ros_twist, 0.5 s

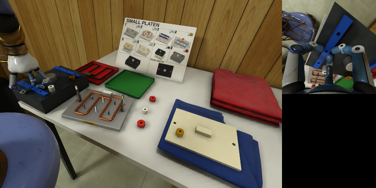R 364 294 62, 1 1 -100, 100 -4 1, 18, tips 0 -21 132, 12 9 130, -12 9 130. Camera 109 -271 416, 74 30 -60, 42 -90 7

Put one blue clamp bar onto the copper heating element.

twist: {linear: {x: 0.001, y: -0.003, z: 0.041}, angular: {x: 0.00, y: 0.00, z: 0.01}}
gripper: {position: 0.003}
thumb: {thumb_x: 0.000, thumb_y: 0.000, thumb_z: 0.000}
index: {index_x: 0.003, index_y: -0.002, index_z: 0.001}
middle: {middle_x: 0.000, middle_y: 0.000, middle_z: 0.000}
